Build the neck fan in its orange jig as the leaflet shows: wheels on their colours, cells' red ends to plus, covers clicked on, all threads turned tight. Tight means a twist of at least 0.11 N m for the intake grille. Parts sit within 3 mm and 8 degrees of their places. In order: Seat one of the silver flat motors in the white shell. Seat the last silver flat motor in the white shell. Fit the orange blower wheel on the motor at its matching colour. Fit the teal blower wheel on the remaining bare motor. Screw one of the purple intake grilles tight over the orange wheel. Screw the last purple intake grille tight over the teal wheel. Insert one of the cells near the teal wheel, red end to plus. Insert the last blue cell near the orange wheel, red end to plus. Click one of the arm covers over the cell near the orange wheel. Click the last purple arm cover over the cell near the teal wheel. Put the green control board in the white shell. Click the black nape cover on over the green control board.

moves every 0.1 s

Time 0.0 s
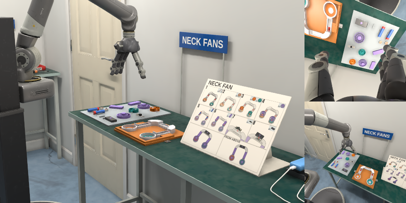C514 R470584740500600500423500564152t500408676i530590678m500590678r470590678e384473716

hold
Ri500503499r500503499
Ri500513494r500513494
Ri500520490r500520490
Ri500528482r500528482
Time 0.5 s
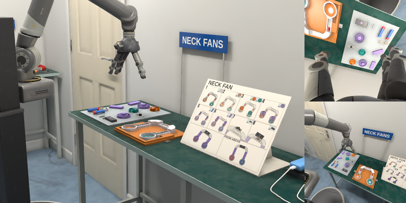C514 R470584740500600500423500564152t500408676i530605672m500590678r470605672e384473716

Ri500522485r500522485
Ri500515489r500515489
Ri500508494r500508494
hold
Rt500501500m500499500
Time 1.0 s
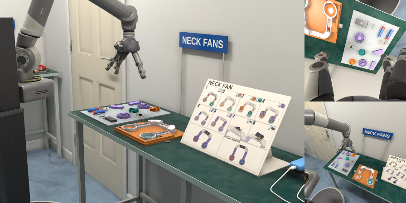C514 R470584740500600500423500564152t500407676i530624657m500590678r470624657e384473716

R499501501t500509500m500491500
R498502501t500512500m500488500
R497503503500499500500t500511500m500489500
R495505505500498500500t500509499m500490499
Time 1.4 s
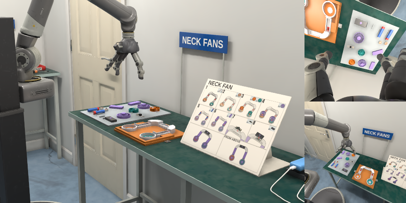C514 R469585741500600500423500563135t500419676i530625657m500577679r470625657e384472716

R492507507500498500500t500508499m500489499
R490509509500497500500t500507500m500489500
R487511511500496500500t500507500m500488500
R485513513500496500500t500507500m500488500
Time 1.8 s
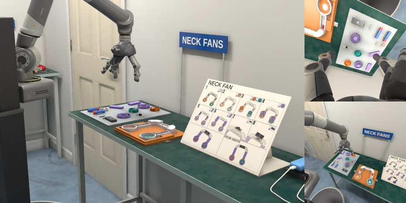C514 R464590746500600500419500559113t500427676i530625657m500564678r470625657e383472717

R484514515500495500500t500508500m500488500
R483515516500495500500t500508500m500488500
R483516516500495500500t500508500m500488499
R482517516500495500500t500509499m500488494
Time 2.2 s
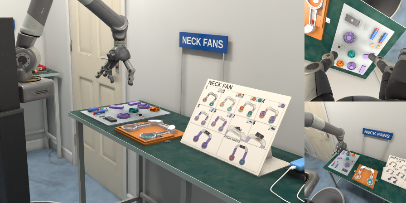C514 R456597753500600499415500553090t500436676i530625657m500549677r470625657e382472719

R482518517501495500500t500509500m500488489
R482519517501495500500t500510500m500487484
R482519516500495500500t500510500m500489487
R482520516500495500500t500510499m500490492
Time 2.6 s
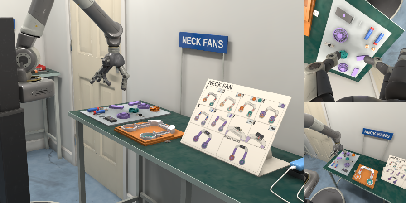C514 R448605760500600500411500546063t500446676i530625657m500533661r470625657e383473721

R482520516500494500500t500511493m500490498
R483520516500495500500t500512488m500495500
R483519516501495500500t500512484m500495500
R483519516501495500500t500512487m500496500
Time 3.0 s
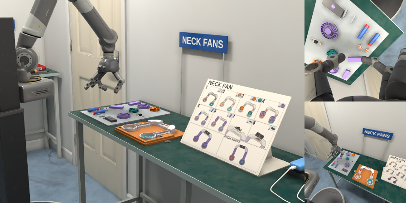C514 R440614767500600500408500539040t500462663i530625657m500525660r470625657e386474724

R483519515500495500500t500510492
R484518514500495500500t500507497
R485518512500496500500t500506500
R487516511500497500500t500505501
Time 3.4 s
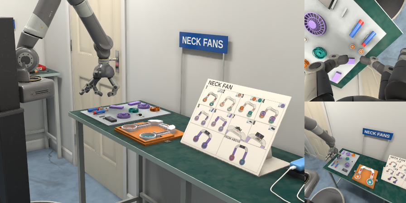C514 R434622773500600500406500533030t500470657i530625657m500523660r470625657e390476729

R489515510501497500500t500504500m500498499
R491514509501497500500t500506498i500497503m500491496r500497503
R492513507500497500500t500501499i500499500m500497499r500499500
R493512506t500505498i500497503m500492497r500497503
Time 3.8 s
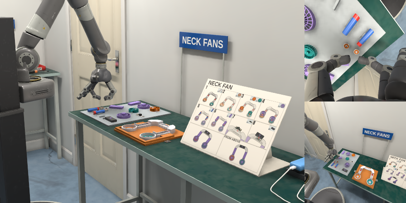C514 R430629777500600500404500528019t500475657i530623659m500517658r470623659e393479733

R495509505500499500500t500500501i500502498m500505502r500502498
R497507503500499500500
R498505502i500501499r500501499
R499504501i500502498r500502498
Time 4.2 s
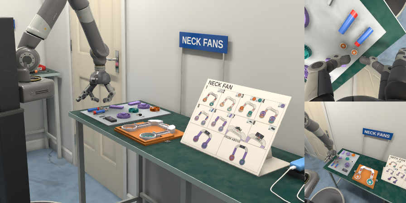C514 R428632779500600500404500527023t500475658i530623659m500522660r470623659e395480735

Ri500503497r500503497
hold
hold
R500501500
R501505499
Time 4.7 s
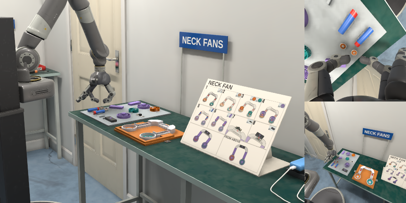C514 R428632778500600500404500527024t500475658i530622659m500522660r470622659e396481736

R501510499
R501513500
R501514500501499500500
R500512500
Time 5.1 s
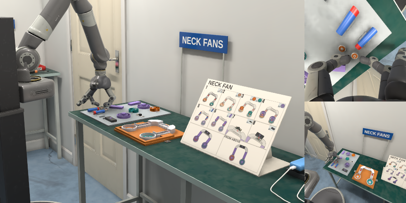C514 R429639778500600500404500527024t500475658i530622659m500522660r470622659e399483738

R500508500
R500505500
hold
R500501500
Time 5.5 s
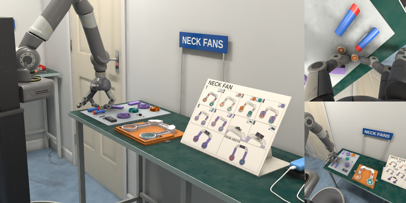C514 R429641778500600500404500527024t500475658i530622659m500522660r470622659e401485739

R500500500t500505500i500502498m500496500r500502498
hold
Rt500505500m500495500
Rt500504500i500503497m500495500r500503497
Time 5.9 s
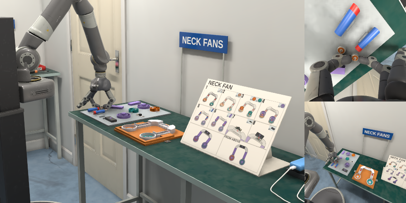C514 R429641778500600500404500527016t500479658i530621660m500518660r470621660e401485739

Rm500495500
Rt500501499i500502498m500496498r500502498
Ri500501499m500496497r500501499
Rt500503498i500499500m500494497r500499500
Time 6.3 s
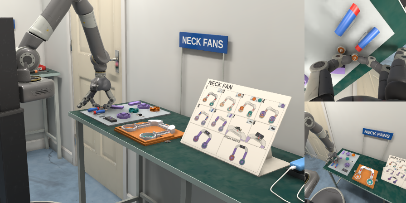C514 R429640778500600500404500527014t500479658i530620661m500517660r470620661e401485739

Rt500504498i500499501r500499501
Ri500499500m500494498r500499500
Rt500505498i500500499m500493497r500500499
R500500500i500499501m500492497r500499501
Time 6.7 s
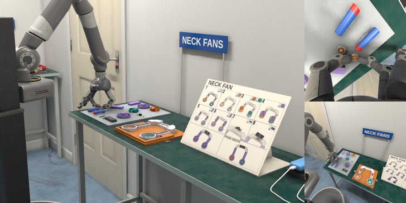C514 R429640778500600500404500527014t500479658i530616663m500517660r470616663e401485739

R500494500t500506497i500493505r500493505
R500486500m500491496
R500478499t500507496i500497502m500490495r500497502
R501473498500501500500i500503498m500489494r500503498
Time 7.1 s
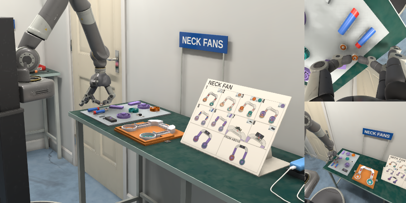C514 R429635778500600501404500527014t500479658i530607671m500517660r470607671e397482736

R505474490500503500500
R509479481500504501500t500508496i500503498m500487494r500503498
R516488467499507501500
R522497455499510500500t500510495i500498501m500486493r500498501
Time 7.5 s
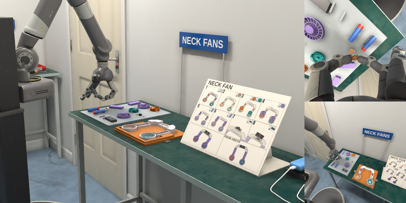C514 R433626769500600500406500534014t500479658i530612668m500517660r470612668e392477728

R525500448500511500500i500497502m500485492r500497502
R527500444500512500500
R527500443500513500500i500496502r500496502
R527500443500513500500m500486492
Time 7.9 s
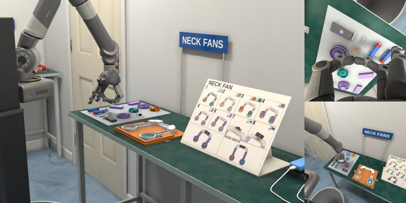C514 R445626745500600501414500550000t500486655i530608670m500506655r470608670e393477718

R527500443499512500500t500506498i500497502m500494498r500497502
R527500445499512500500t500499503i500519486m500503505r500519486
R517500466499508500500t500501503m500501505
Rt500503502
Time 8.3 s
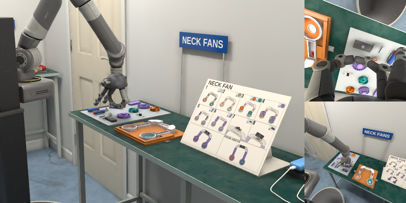C514 R455626723499600501423499564000t500486658i530621660m500507659r470621660e397478710

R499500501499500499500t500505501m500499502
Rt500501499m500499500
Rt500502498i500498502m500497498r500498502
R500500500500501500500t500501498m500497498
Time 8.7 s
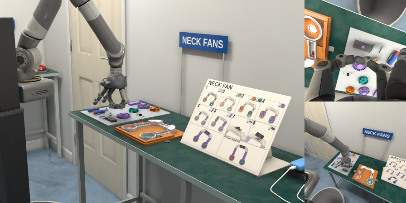C514 R455626724500600500423500564000t500487658i530624658m500507660r470624658e396478710

R499500503500504500500t500498499i500498502m500502499r500498502
R497500506500509500500t500491501i500501499m500511501r500501499
R495500510500516500500t500488500i500502498m500515501r500502498
R493500515500523500500
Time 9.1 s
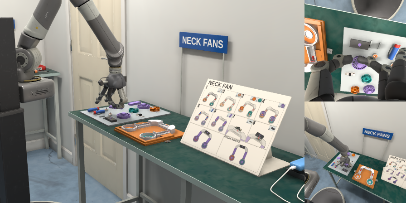C514 R454626726500600500433500574011t500481658i530622659m500515660r470622659e396478712

R492500519500529500500i500503497r500503497
R491500521500533500500
R490500522500534500500
R489500522500534500500
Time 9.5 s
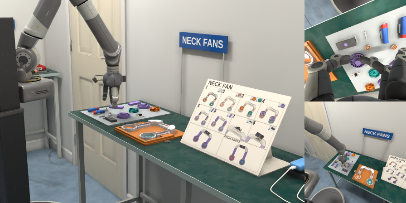C514 R450626735500600500476500597024t500475658i530622659m500522660r470622659e394477719

R490500521500533500500
R492502519500530500500
R493506516500525500500
R494509513500520501500
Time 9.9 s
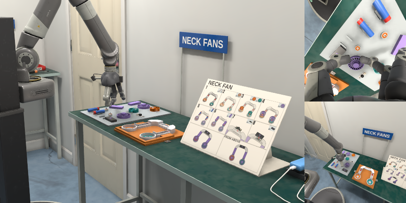C514 R446628744500600500526500597024t500475658i530622659m500522660r470622659e392477726

R495510509500514500500
R497510506501509500500
R498508503501505500500
R500505501
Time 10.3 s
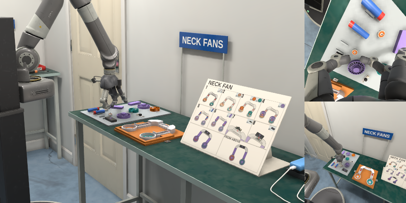C514 R444632747500600500538500593024t500475658i530622659m500522660r470622659e394479730

hold
hold
R500505500
R499511500
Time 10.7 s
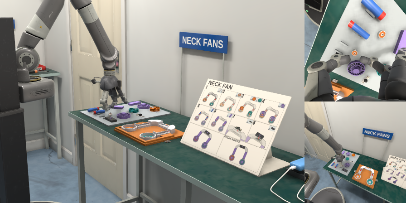C514 R444633747500600500538500593024t500475658i530622659m500522660r470622659e396479730

R500515500
R500515499
R500512499
R500508500
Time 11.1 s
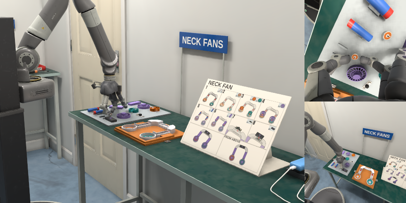C514 R444639746500600500537500593024t500475658i530622659m500522660r470622659e400482731

R500505501
R500503500
hold
hold
Rt500506500i500503497m500495500r500503497
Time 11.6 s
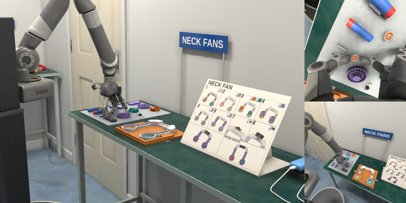C514 R444640747500600500537500593024t500475658i530622659m500522660r470622659e402483732

hold
Rt500506500m500495500
Rt500504500i500503497m500495500r500503497
Rt500499500m500499499
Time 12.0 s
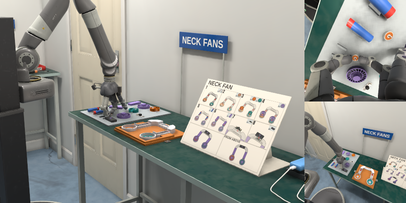C514 R444640747500600500537500593015t500480658i530622660m500518661r470622660e402483732

Rt500502498i500501499m500493496r500501499
Rt500505496i500498502m500489493r500498502
Rt500505497i500496504m500491496r500496504
Rt500506497i500495504m500490496r500495504
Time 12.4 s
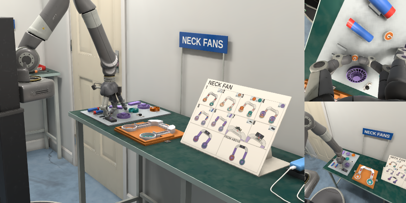C514 R444640747500600500537500593014t500479658i530619662m500517660r470619662e402483732

Rt500507496i500495504m500489495r500495504
Rt500508496i500494504m500488494r500494504
Ri500495504m500487494r500495504
hold
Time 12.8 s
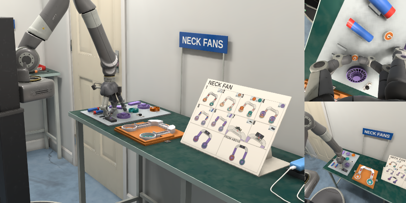C514 R444640747500600500537500593014t500479658i530612667m500517660r470612667e402483732

R499499500t500510495i500494504m500485493r500494504
R499494500i500496502r500496502
R500487500499500500500
R500478500i500497502r500497502
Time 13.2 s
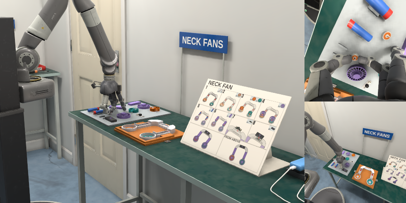C514 R444637746500600500537500593014t500480658i530607670m500517661r470607670e399482731

R501472499500499500500i500493504r500493504
R504474491500496500500
R509479482500492501500i500497502r500497502
R515488471500486501500i500498501r500498501
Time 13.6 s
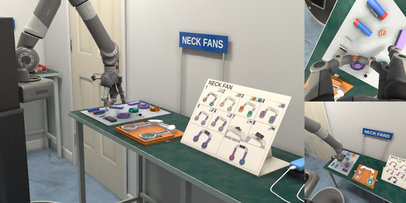C514 R446626743500600500531500595014t500480658i530601674m500517661r470601674e391477726

R519496461500481500500
R523500453500478500500i500499500r500499500
R525501448500476500500i500499500r500499500
R525500446500475500500i500498501r500498501
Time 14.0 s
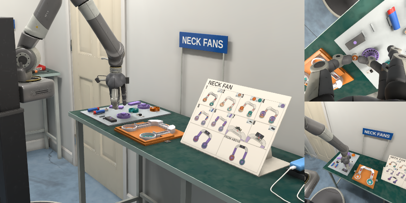C514 R454625726500600500504500600014t500480658i530600674m500517661r470600674e396478716

R525500447499475500500
R524501450499476500500i500497501r500497501
R522502453500477500500
R519504459500480499500
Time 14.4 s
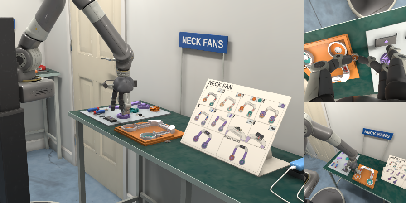C514 R466626700499600500462499593014t500480658i530597676m500517661r470597676e402482703

R516506466499484499500i500498501r500498501
R512508476499489499500
R508508484500493499500
R504507491500496500500
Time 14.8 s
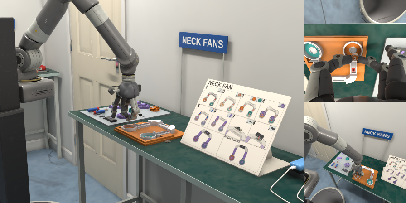C514 R472629689500600500446500584014t500480658i530595676m500517661r470595676e406486696

R502505497
hold
hold
hold
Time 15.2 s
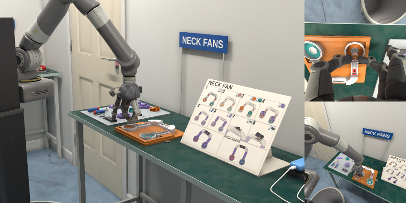C514 R473630688500600500444500583014t500480658i530595677m500517661r470595677e407487695

R499504499500499499500
R499509499
R499512499500500500500
R500512500
